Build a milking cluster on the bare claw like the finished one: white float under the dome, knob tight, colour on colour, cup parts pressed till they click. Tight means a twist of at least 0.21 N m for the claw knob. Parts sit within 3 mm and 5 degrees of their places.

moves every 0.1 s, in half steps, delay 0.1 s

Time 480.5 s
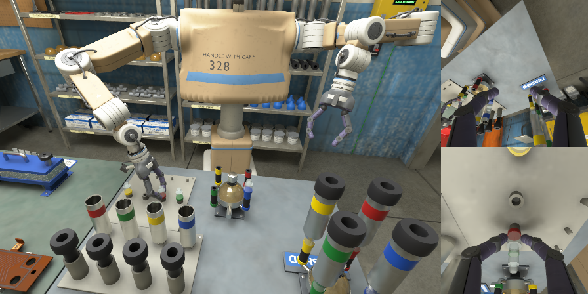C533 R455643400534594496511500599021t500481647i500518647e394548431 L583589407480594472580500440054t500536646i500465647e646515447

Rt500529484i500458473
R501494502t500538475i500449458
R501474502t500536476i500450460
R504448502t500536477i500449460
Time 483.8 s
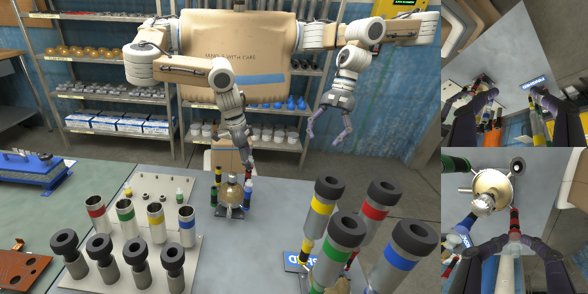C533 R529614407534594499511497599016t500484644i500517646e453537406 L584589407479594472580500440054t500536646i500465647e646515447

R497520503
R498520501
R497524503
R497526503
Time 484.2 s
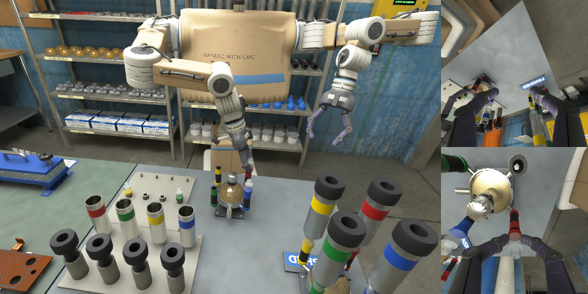C533 R529617407534594499511497599016t500484644i500517645e453539407 L584589408479594472580500440054t500536646i500465647e646515447

R498524501
R498526501
hold
R498526504
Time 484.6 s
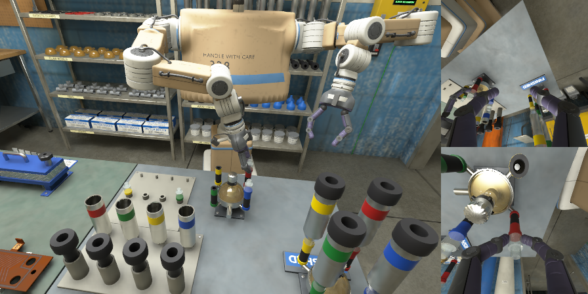C533 R529618407535594499511497599016t500485643i500517645e453540407 L584589408480594472580500440054t500536646i500465647e646516447

hold
hold
R498512504
R498500504
R500496503
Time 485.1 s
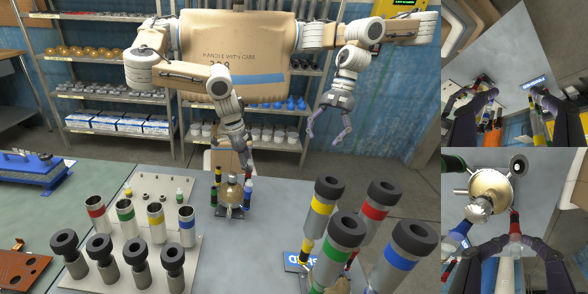C533 R529618407535594499511497599016t500485643i500517645e453540407 L584589407480594472580500440054t500536646i500465647e646516447

R500494503
hold
hold
hold
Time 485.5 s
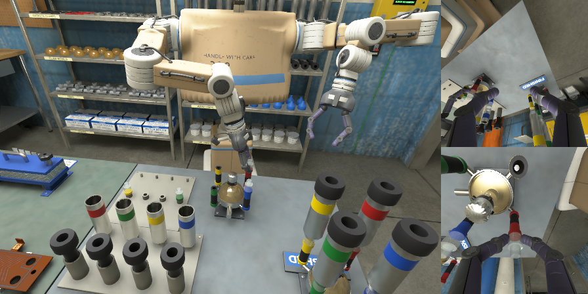C533 R529617407534594499511497599016t500484644i500517645e453539407 L584589407479594472580500440054t500536646i500465647e646516447

R498498501t500528485i500457473
Rt500510496i500483494
Rt500499500i500501500
R498492501t500497500i500503500
R498470501t500496500i500504500
R497444503t500489501i500510500
R487428500t500489501
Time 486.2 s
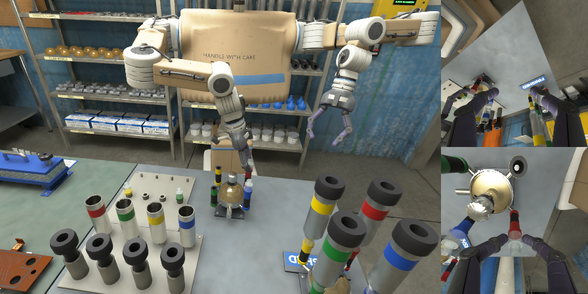C533 R529615407534594499511497599024t500480644i500521646e453538407 L584589407479594472580500440054t500536646i500465647e646515447

R473426499t500493501
R441446495
R410470490500500500500
R388492485e394492508
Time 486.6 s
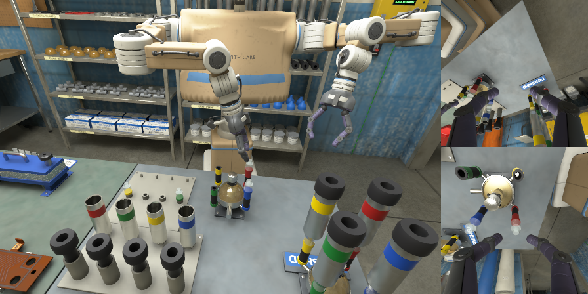C533 R523602406534594499511497599042t500471645i500529646e447530406 L584589407479594472580500440054t500536646i500465647e646515447

R385508485
R385520485498500501500
R389530486t500499500
R389538486
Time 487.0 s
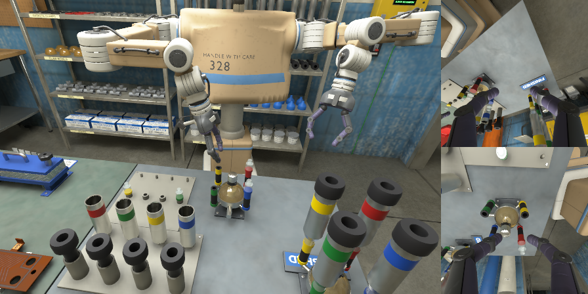C533 R501603402534594498511498599043t500471646i500530646e425530409 L584589407479594472580500440054t500536646i500465647e646515447

R395546487498500501500
R403558488497500500500
R414570489
R438580492
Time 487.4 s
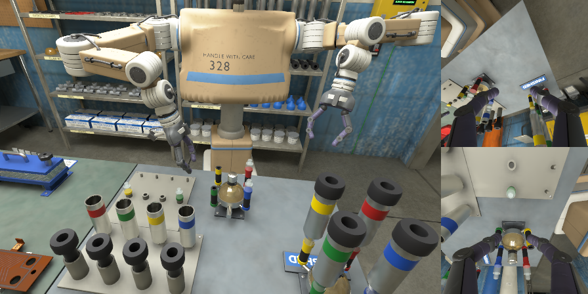C533 R479613399534594497511499599043t500470646i500530646e406536418 L584589407479594472580500440054t500536646i500465647e646515447

R465580496
R484568500
R494548502
R500522503
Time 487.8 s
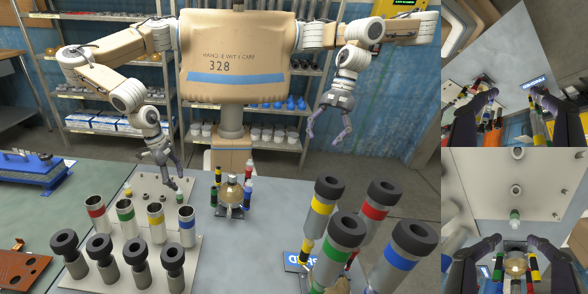C533 R470629398534594497511499599043t500470646i500530646e401544423 L584589407480594472580500440054t500536646i500465647e646515447

hold
hold
hold
R500516500t500504500i500496500e505502496
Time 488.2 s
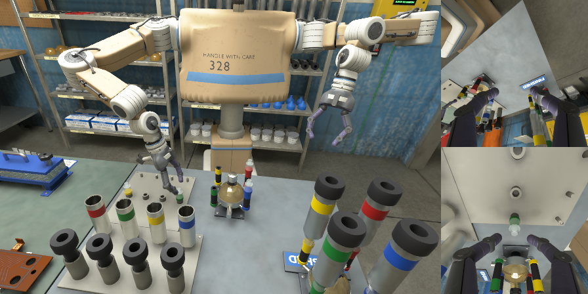C533 R470632398534594497511500599043t500470646i500530646e402546424 L584589407480594472580500440054t500536646i500465647e646515447

R500534500
R501542502t500504500i500496500
R500538503t500504500i500496500
R500530503497500500500i500496500
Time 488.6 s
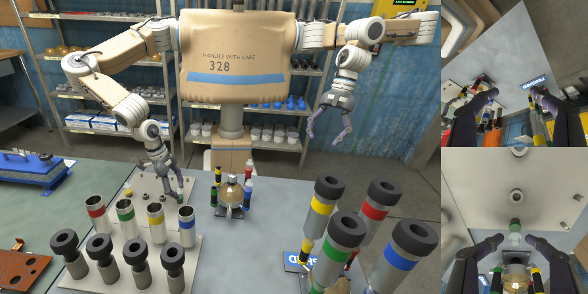C533 R470639398534594497511499599035t500474645i500526646e403548423 L584589407480594472580500440054t500536646i500465647e646515447

R500518503t500504501i500496501
R498506501t500504501i500496501
R498500501500500500500t500504500i500496500
Rt500506500i500494500
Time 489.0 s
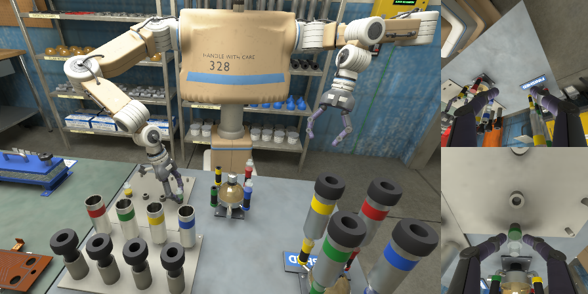C533 R470643398534594496511501599026t500479646i500521647e404551424 L584589407480594472580500440054t500536646i500465647e646515447

Rt500506500i500494500
Rt500501500i500498500
R500494503t500515493i500477489
R500476503t500529484i500457473
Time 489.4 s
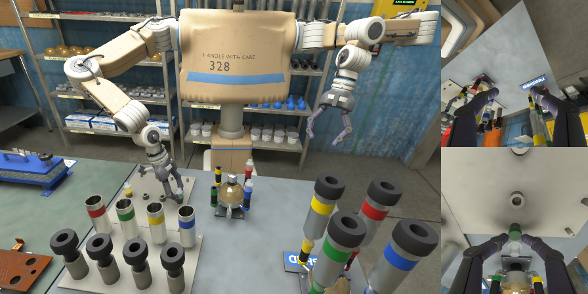C533 R470643398534594496511500599021t500482647i500519647e404551424 L584589407480594472580500440054t500536646i500465647e646515447

R501452502t500538474i500448458
R512424495t500537475i500449459
R526404491i500448459
R543400482t500536477
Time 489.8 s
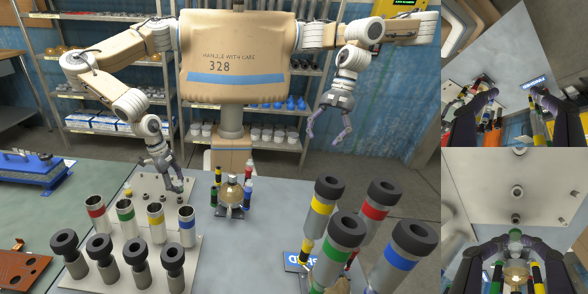C533 R472632397534594495511501599016t500485645i500518646e403547423 L583589407480594472580500440054t500536646i500465647e646515447

R557406478
R568416472
R575424468
R582432464e583458456
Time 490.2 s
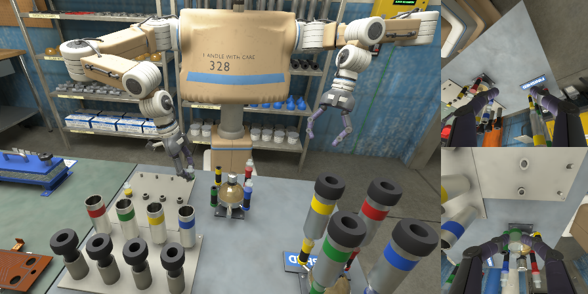C533 R484614392534594496511501599016t500485645i500518646e410538416 L584589407480594472580500440054t500536646i500465647e646515447

R584448466e584464463
R569476473
R547506481
R521524490
